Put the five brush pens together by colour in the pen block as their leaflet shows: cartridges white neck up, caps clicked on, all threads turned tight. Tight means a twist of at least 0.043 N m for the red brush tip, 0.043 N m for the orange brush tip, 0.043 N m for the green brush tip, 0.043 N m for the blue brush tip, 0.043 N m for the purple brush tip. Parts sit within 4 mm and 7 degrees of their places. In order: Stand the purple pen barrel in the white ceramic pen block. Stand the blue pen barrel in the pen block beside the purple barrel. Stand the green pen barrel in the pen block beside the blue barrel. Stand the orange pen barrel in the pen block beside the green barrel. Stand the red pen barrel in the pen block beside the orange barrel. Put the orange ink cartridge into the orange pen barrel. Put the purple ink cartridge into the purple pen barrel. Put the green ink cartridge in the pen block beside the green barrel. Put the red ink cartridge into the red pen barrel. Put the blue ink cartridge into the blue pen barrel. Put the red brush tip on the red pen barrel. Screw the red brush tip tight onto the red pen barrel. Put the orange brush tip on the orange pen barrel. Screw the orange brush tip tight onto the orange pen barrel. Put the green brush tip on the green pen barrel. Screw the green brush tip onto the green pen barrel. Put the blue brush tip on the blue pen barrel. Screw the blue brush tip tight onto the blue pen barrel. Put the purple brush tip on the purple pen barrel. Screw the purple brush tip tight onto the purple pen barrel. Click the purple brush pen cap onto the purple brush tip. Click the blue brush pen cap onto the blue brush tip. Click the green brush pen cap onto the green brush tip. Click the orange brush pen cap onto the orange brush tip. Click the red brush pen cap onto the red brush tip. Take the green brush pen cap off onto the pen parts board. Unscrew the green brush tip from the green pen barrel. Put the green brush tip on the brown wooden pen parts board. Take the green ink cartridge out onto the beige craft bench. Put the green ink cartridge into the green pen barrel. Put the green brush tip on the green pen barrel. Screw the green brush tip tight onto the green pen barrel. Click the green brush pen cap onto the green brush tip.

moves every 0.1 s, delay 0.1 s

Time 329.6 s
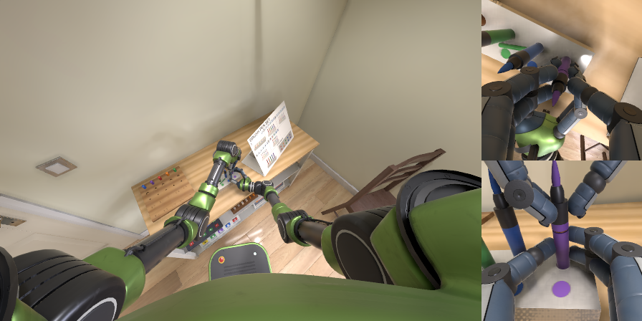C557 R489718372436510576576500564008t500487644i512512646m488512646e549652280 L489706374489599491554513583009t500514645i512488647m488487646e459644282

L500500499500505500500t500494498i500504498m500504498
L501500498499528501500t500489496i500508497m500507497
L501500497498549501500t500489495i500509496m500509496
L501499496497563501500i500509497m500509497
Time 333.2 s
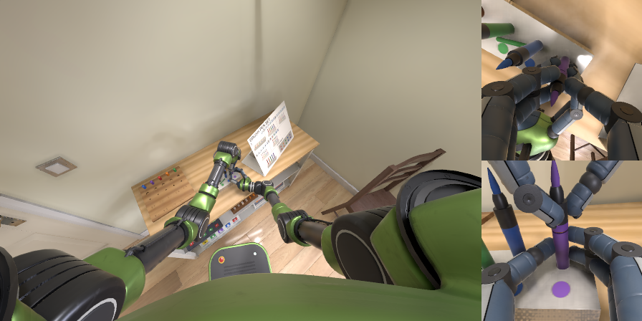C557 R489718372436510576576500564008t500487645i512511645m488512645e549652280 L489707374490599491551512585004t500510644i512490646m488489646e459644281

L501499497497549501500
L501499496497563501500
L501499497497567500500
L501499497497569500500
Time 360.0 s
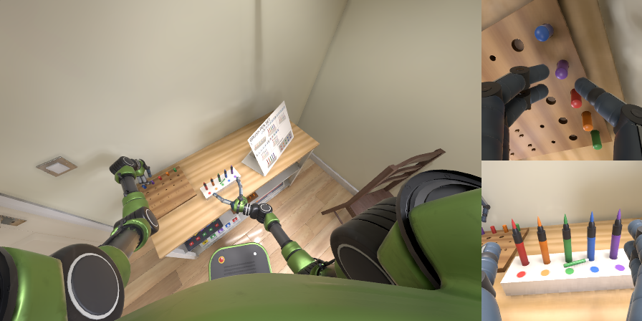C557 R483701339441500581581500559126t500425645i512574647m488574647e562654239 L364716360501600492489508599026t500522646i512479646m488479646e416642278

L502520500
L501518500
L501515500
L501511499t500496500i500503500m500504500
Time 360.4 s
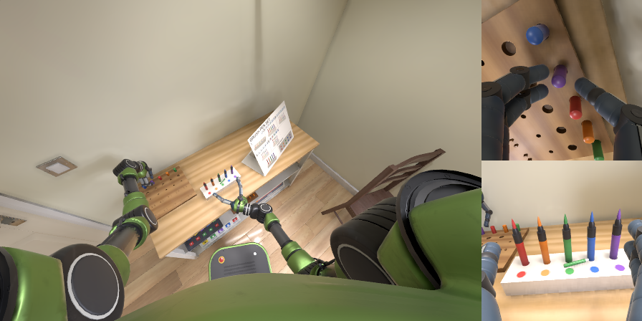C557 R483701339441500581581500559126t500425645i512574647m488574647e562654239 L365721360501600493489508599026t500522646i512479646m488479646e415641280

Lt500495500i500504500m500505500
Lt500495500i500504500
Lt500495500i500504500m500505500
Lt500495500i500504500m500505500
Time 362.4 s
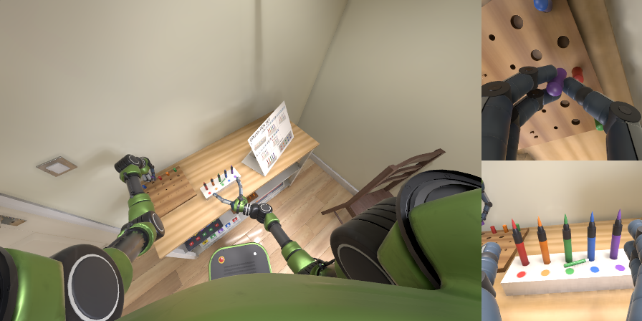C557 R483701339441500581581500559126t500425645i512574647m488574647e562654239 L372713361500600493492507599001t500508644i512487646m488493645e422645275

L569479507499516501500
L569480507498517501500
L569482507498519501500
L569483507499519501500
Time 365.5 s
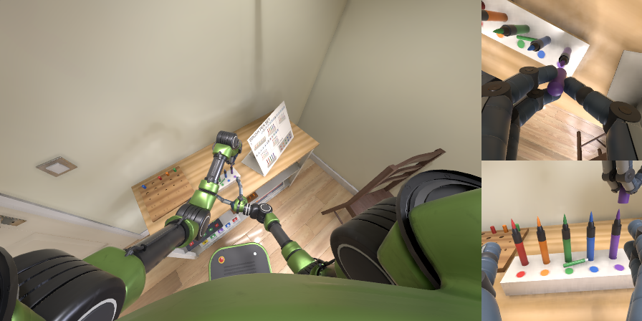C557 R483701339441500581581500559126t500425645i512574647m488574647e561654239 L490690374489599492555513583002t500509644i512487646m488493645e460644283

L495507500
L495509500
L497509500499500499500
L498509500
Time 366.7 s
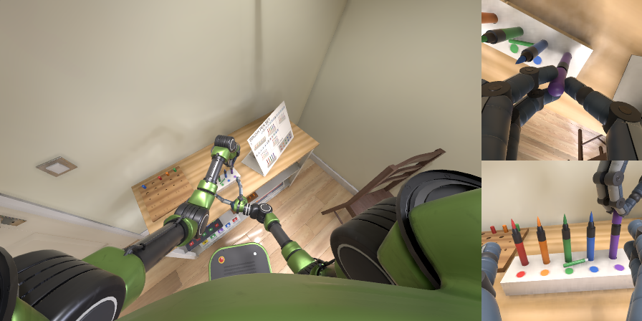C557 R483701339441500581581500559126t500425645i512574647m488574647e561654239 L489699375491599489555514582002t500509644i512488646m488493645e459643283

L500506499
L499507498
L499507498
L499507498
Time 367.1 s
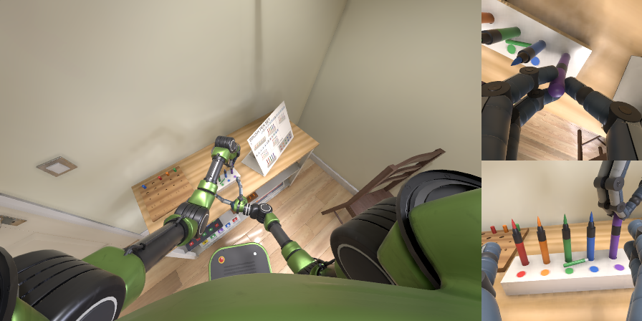C556 R483701339441500581581500559126t500425645i512574647m488574647e561655239 L489701375491599490555513582001t500509644i512488645m488493645e459643284

hold
hold
hold
L498503497
L498501497t500491496i500514494m500504498
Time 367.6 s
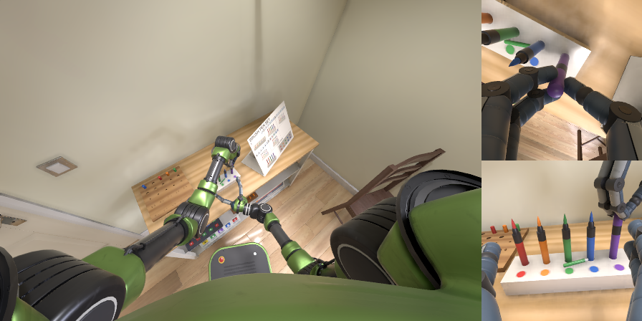C556 R483701339441500581581500559126t500425645i512574647m488574647e561655239 L489701376491599490555513582001t500509644i512488645m488493645e459643284

L499501497t500497499i500505499m500501500
L499501497t500501500i500499500m500499500
R500499499 Lt500502500i500498500m500498500
Lt500503500i500497500m500497500
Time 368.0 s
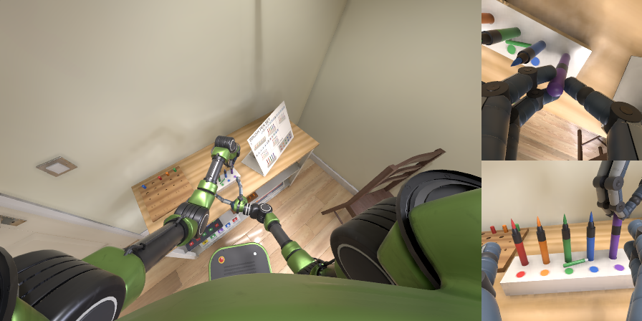C557 R483701339441500581581500559126t500425645i512574647m488574647e561655239 L489700375491599489555514582004t500510644i512486646m488492645e459643284

Lt500504500i500497500m500496500
Lt500509501i500493500m500488501
Li500492500m500487501
Li500495501m500491501
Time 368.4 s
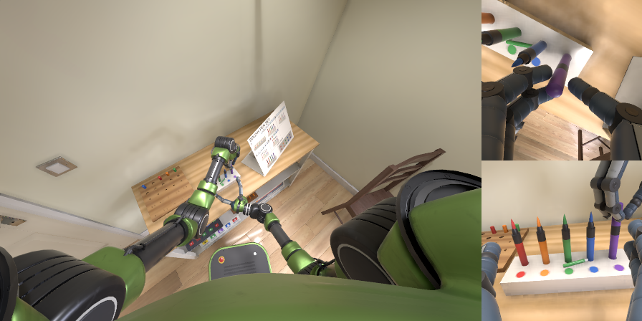C557 R483701339441500581581500559126t500425645i512574647m488574647e561654239 L489701375491599489555514582013t500515644i512482646m488488645e458643283

Li500500501m500497501
L500497499t500502500
L499489499
L496480498
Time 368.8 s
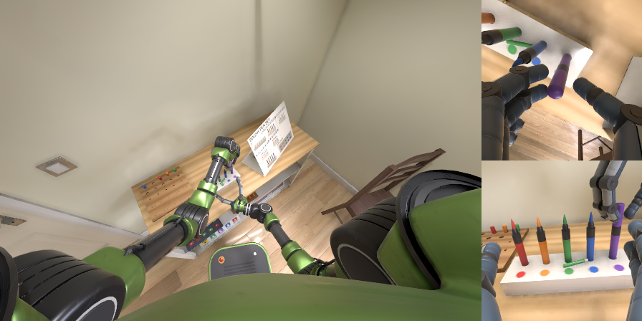C557 R483701339441500581581500559126t500425645i512574647m488574647e561654239 L489700375491599489555514582025t500521645i512478647m488479647e458643283

L484477496
L468480494500498500500
L451489491500495500500
L439496489501491500500
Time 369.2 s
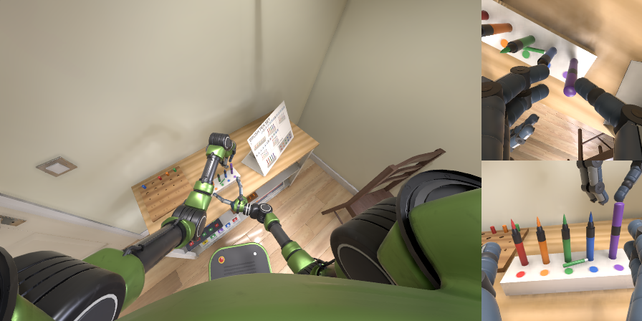C557 R483701339441500581581500559126t500425645i512574647m488574647e561654239 L483694374491599489554514583025t500522645i512479647m488479647e456645282

L432502487501488500500
L430505487501486500500
L430507487501485500500
L430509487501484500500
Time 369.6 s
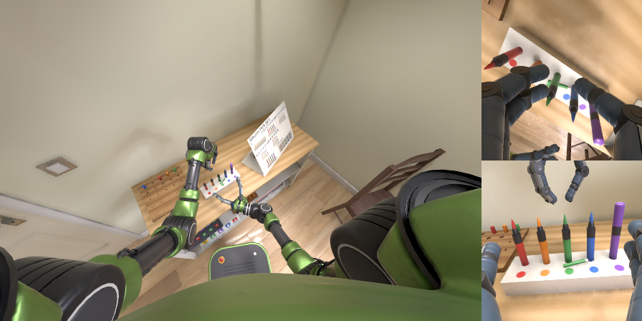C557 R483701339441500581581500559126t500425645i512574647m488574647e561654239 L457694370494599490541512591025t500522645i512479647m488479647e448649275

L430509486501483500500
L430510487502482500500
L430510487502482500500
L430510487502483500500
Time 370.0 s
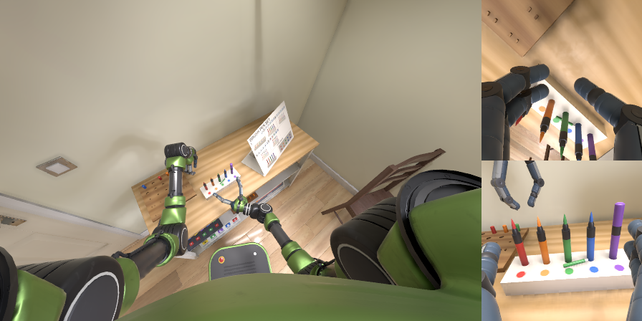C557 R483701339441500581581500559126t500425645i512574647m488574647e561654239 L432698365497600490520510597025t500522645i512479647m488479647e441651269

L430510486501484500500
L431511487501485500500
L431511487501487500500
L431511487501489500500
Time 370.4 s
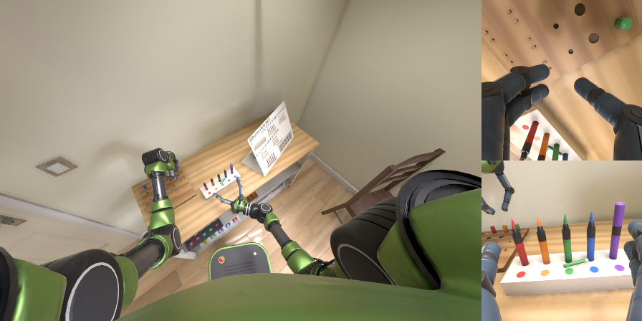C557 R483701339441500581581500559126t500425645i512574647m488574647e562655239 L406702361500600492500508600025t500522645i512479647m488479647e436651267

L431511487501492501500
L431511487501495501500
L431512487
L433512488
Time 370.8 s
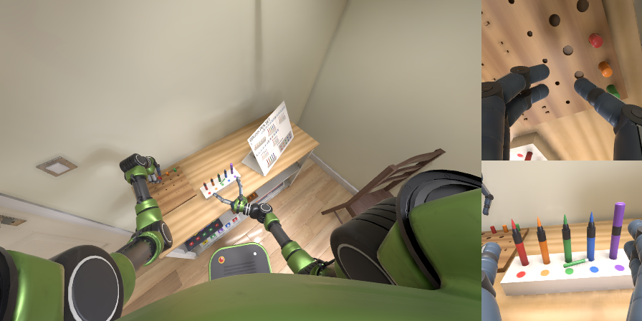C557 R483701339441500581581500559126t500425645i512574647m488574647e562654239 L381706357501600493491508599025t500522645i512479647m488479647e428649269

L439513489
L447514490
L461517492
L475518494
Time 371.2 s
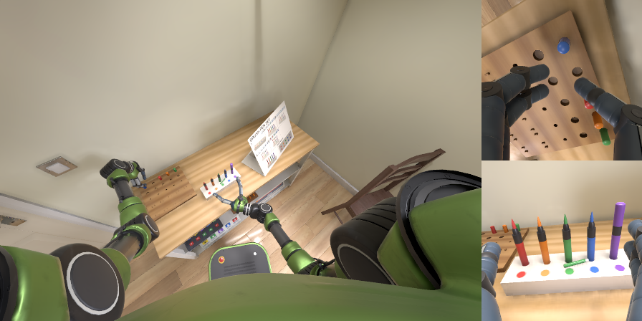C557 R483701339441500581581500559126t500425645i512574647m488574647e562654239 L359712353501600493491508599025t500522645i512479647m488479647e416644273

L489513496
hold
L500500499
hold
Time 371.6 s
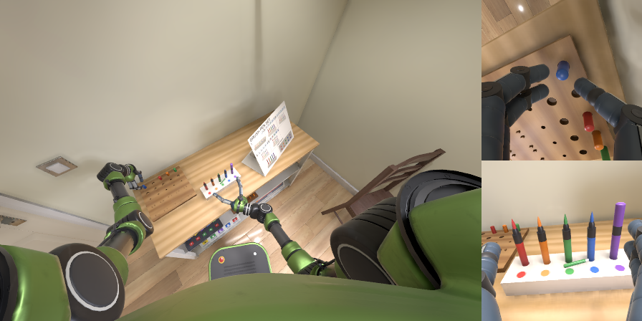C557 R483701339441500581581500559126t500425645i512574647m488574647e562654239 L354716352501600493491507599025t500522645i512479647m488479647e412642275

hold
hold
hold
L502499500
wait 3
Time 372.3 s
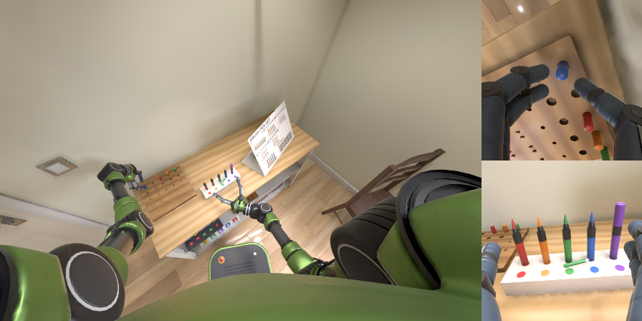C557 R483701339441500581581500559126t500425645i512574647m488574647e562654239 L354716352501600493491507599025t500522645i512479647m488479647e412642275

L502506500
L503514501499500501500
L502518501
L501518501
L501514500
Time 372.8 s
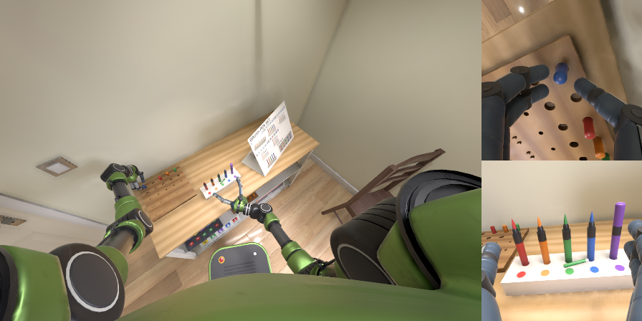C557 R483701339441500581581500559126t500425645i512574647m488574647e562654239 L355720353500600492491508599025t500522645i512479647m488479647e411641277

L501510499t500497500i500504500m500505500
L501505499t500496500i500505500
Li500505500m500505500
Lt500496501i500505500m500506500
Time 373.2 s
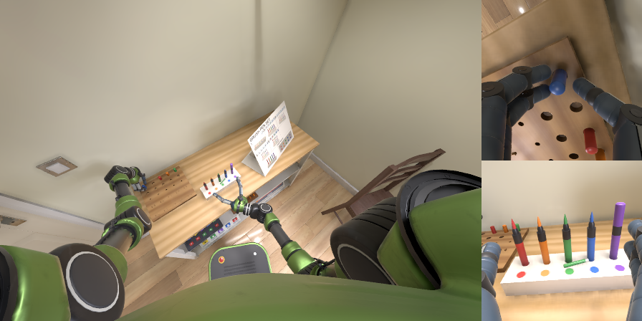C557 R483701339441500581581500559126t500425645i512574647m488574647e562654239 L355725353500600492491508599020t500520645i512482647m488483647e410640278

Lt500496501i500505500m500505500
Lt500495500i500505500m500506500
Lt500494500i500505500m500506500
Lt500494500i500505500m500506500
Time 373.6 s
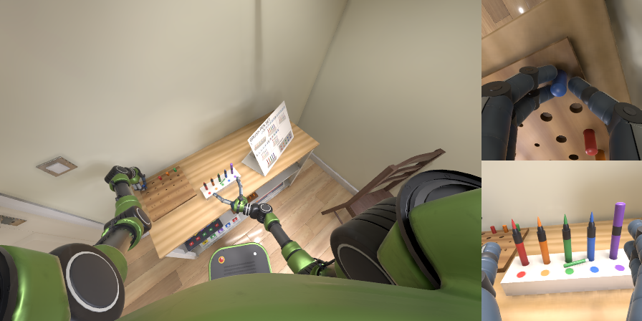C557 R483701339441500581581500559126t500425645i512574647m488574647e562654239 L355725353500600492490508599010t500515646i512487647m488489647e410640278

Lt500497499i500503499m500503499
Lt500491495i500508496m500508496
Lt500484491i500513493m500512493
Lt500482490i500514493m500513493
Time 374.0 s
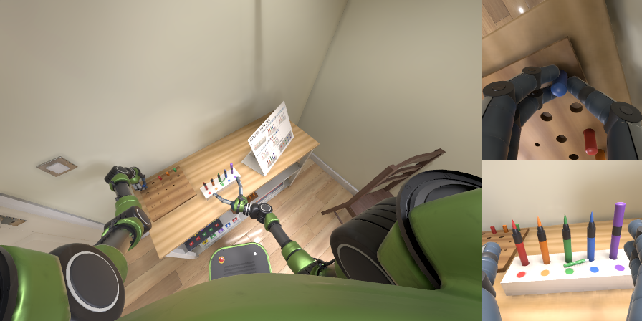C557 R483701339441500581581500559126t500425645i512574647m488574647e562654239 L355725353500600492490508599005t500513646i512489647m488491647e410640278

L501497499t500483492i500515494
L501491499t500485493i500517493m500509496
L502483499
L506474500
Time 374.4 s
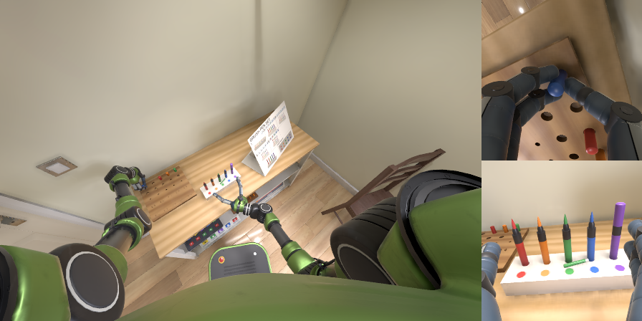C557 R483701339441500581581500559126t500425645i512574647m488574647e562654239 L355725353500600492491508599001t500510644i512488647m488494645e411640278

L513469501500501500500
L527468502500505500500
L541469504500511500500
L554473505499517500500
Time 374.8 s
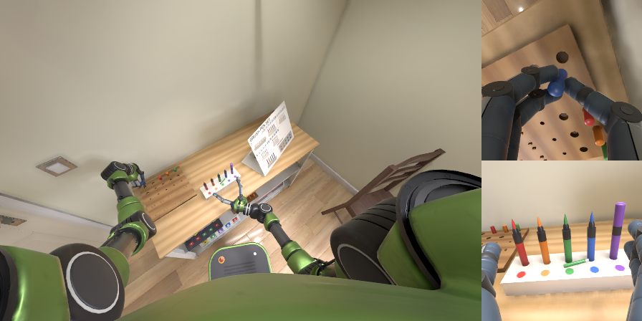C557 R483701339441500581581500559126t500425645i512574647m488574647e562655239 L359715353500600492492508599001t500510644i512488647m488494645e415644274

L561476506499522500500
L564479506499526500500
L565481506499529500500t500486494i500518492m500508497
L565483506499532500500
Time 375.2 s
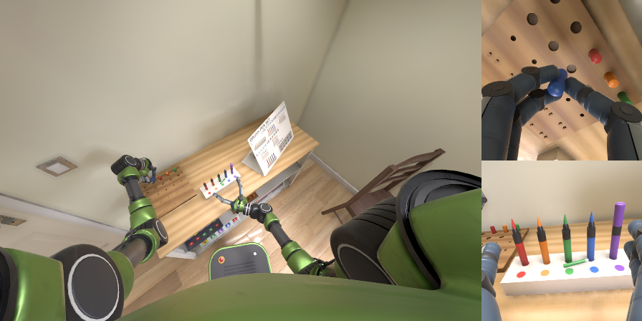C557 R483701339441500581581500559126t500425645i512574647m488574647e562654239 L379706356497600492518509598001t500510644i512488647m488494645e425648270

L565484506499534500500
L565485507499535500500
L564485507499536500500
L563486506499536500500
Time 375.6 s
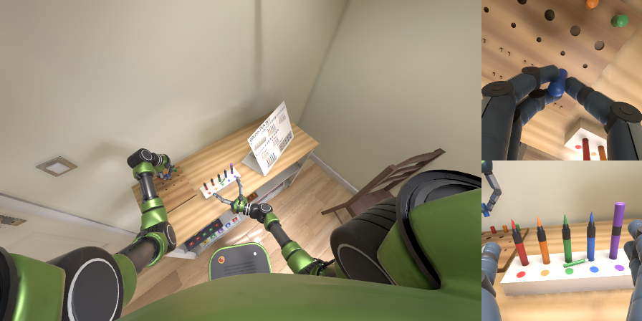C557 R483701339441500581581500559126t500425645i512574647m488574647e562655239 L403700358492599493555510583001t500510644i512489647m488494645e432650268

L562486506499536500500
L562486506499536500500
L562487506499536500500
L564487506499536500500
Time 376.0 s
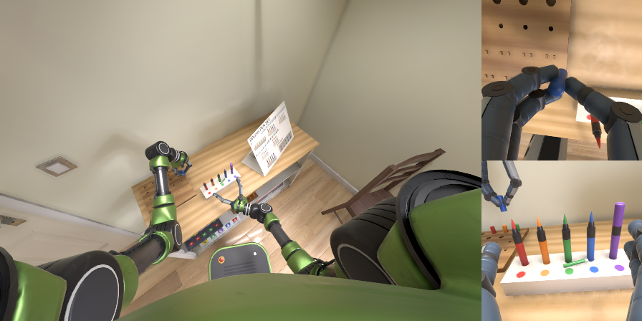C557 R483701339441500581581500559126t500425645i512574647m488574647e562654239 L422695360489599496583512555001t500510644i512489647m488494645e437650271

L565487507499535500500
L566487507499533500500i500519491
L566488506499531500500
L563489506500527500500
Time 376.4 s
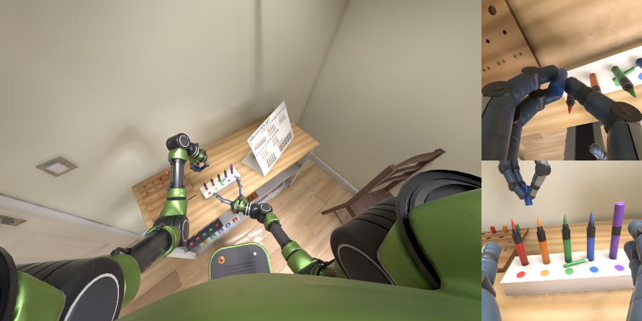C557 R483701339441500581581500559126t500425645i512574647m488574647e561654239 L448690363487599501599513508001t500510644i512489647m488494645e443648276

L559491505500524500500
L552496504499518500500
L544501504499514500500
L533506503500509499500
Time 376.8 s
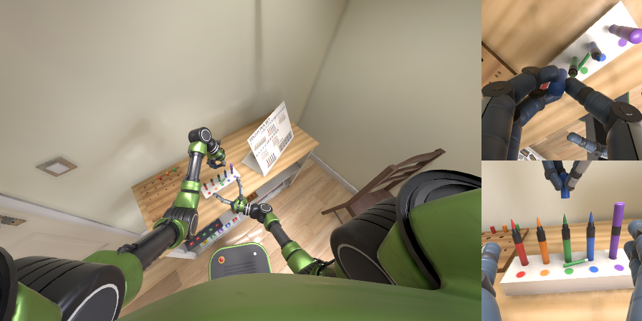C557 R483701339441500581581500559126t500425645i512574647m488574647e561654239 L470687365487599505596514477001t500510644i512489647m488494645e450645282

L524508502500506499500
L513506500
hold
L501500499
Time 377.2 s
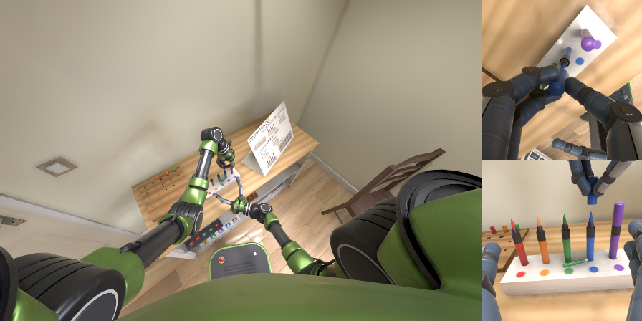C557 R483701339441500581581500559126t500425645i512574647m488574647e561654238 L480690366487599505594514468001t500510644i512489647m488494645e454643285

hold
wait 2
Lt500486494i500519490m500507497
L498499499
hold
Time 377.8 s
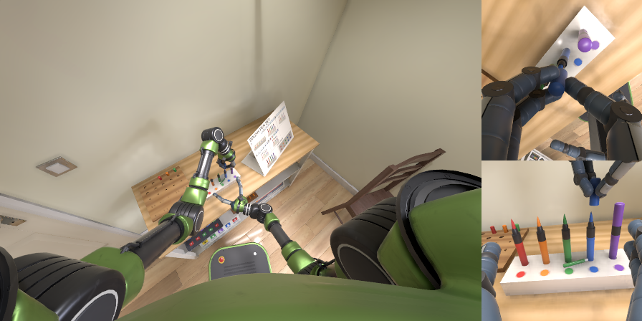C557 R483701339441500581581500559126t500425645i512574647m488574647e561654239 L481690366488599505594513468001t500510644i512489646m488494645e454643285

hold
hold
L498503498
L497507497
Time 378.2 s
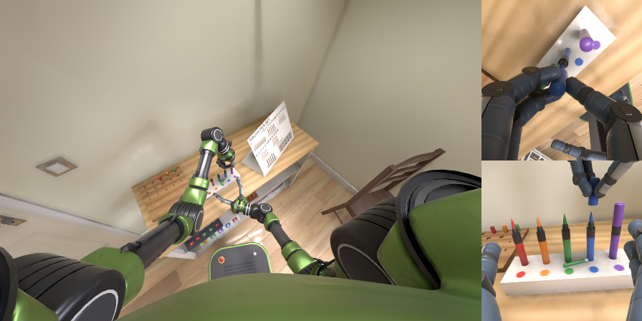C557 R483701339441500581581500559126t500425645i512574647m488574647e561654239 L480690366488599505594513468001t500510644i512489646m488494645e454643285

L497510497
L498509498500500499500
L499509499500500498500
L499509499500500497500
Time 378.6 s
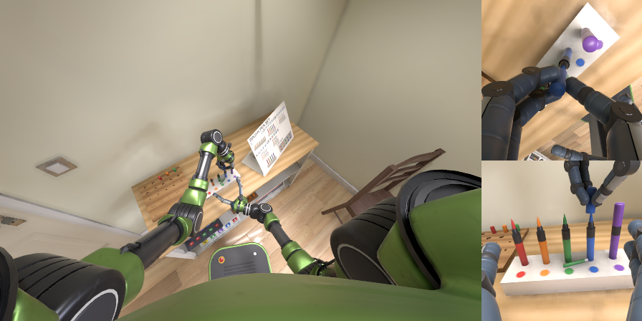C557 R483701339441500581581500559126t500425645i512574647m488574647e561654239 L479693366488599505594513468001t500510644i512490646m488494645e453644284

L499510499500501497500
L499510499
L499509499500500499500
L500508499
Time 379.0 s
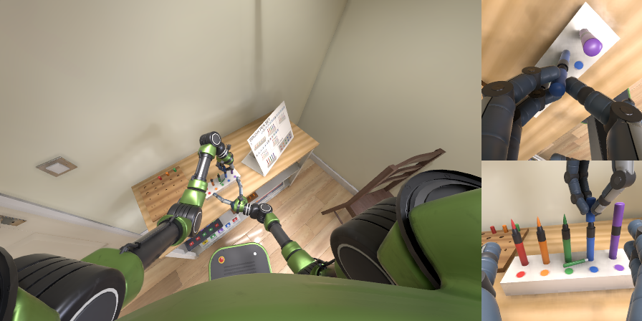C557 R483701339441500581581500559126t500425645i512574647m488574647e561654239 L479697366491600505594510467001t500510644i512490646m488494645e453644284

L500507499m500506498
L500507499
L500506499
L500506499
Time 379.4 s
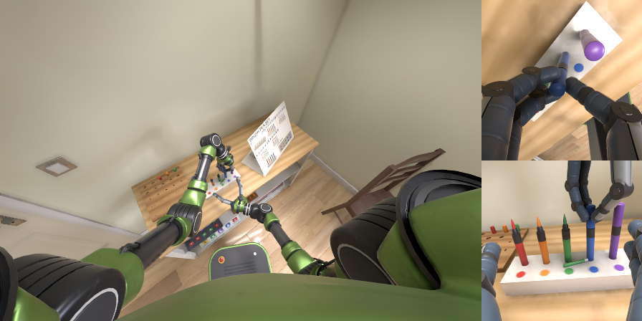C557 R483701339441500581581500559126t500425645i512574647m488574647e561655239 L479700366491600505594510468001t500510644i512490646m488494646e453644284

L499507498
L499508498
hold
hold
L499503498
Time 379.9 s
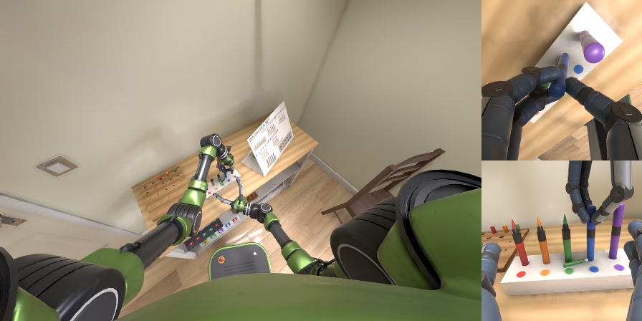C556 R483701340441500581581500559126t500425645i512574647m488574647e561655239 L479701367491599505594510468001t500510644i512490645m488495645e453644285

L499501498t500489495i500514494m500504498
L499500498t500496499i500505499m500501500
L499501498t500501500i500499500m500499500
Lt500502500i500499500m500498500
Lt500503500i500498499m500497500
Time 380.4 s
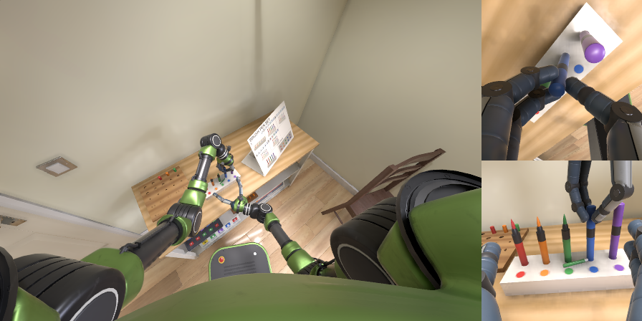C557 R483701339441500581581500559126t500425645i512574647m488574647e561655239 L479700366491600505594510468003t500511645i512488646m488494646e453644284

Lt500504500i500497500m500495500
Lt500509500i500492500m500486501
Li500492500m500486501
Lt500504501i500496501m500491501
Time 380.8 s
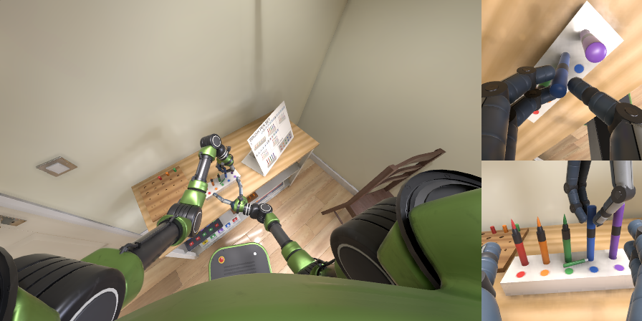C557 R483701339441500581581500559126t500425645i512574647m488574647e561654239 L479701366491600505594510468013t500517645i512484646m488488646e453644284

Lm500497501
L500497499t500501500i500500501m500499500
L500490499t500501500
L499480499
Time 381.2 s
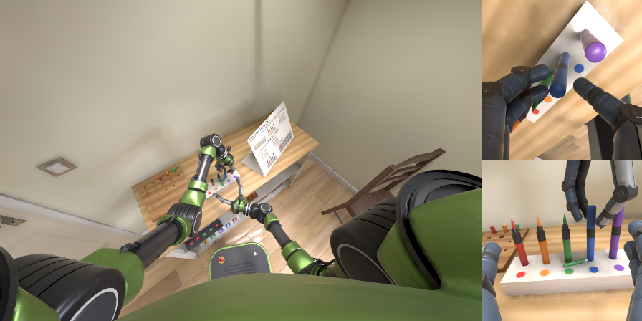C557 R483701339441500581581500559126t500425645i512574647m488574647e561654239 L479701366491600505594510468024t500521645i512479647m488479647e453644284

L494470500504497499500
L485464501508492499500
L469466503512483500500
L454471505513474501500
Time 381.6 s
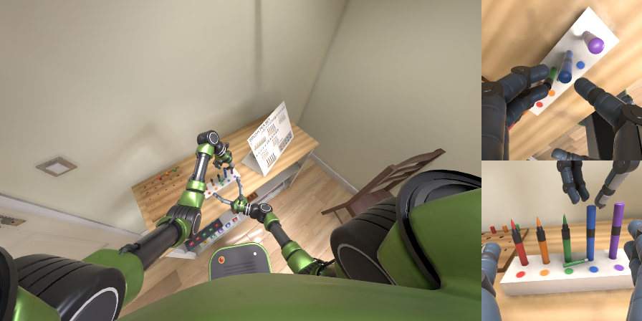C557 R483701339441500581581500559126t500425645i512574647m488574647e561654238 L477692366492599509595510472025t500522645i512479647m488479646e451645282

L442482508511465500500
L437492510508459499500
L436501511505455498500
L437506511504454497500
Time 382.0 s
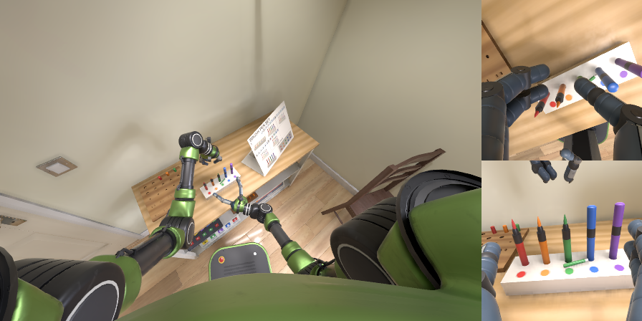C557 R483701339441500581581500559126t500425645i512574647m488574647e561655239 L461684369487598518599512505025t500522645i512479647m488479646e446649274

L440510510503455496500
L442513510504456495500
L443515509504457494500
L444518509504459493500
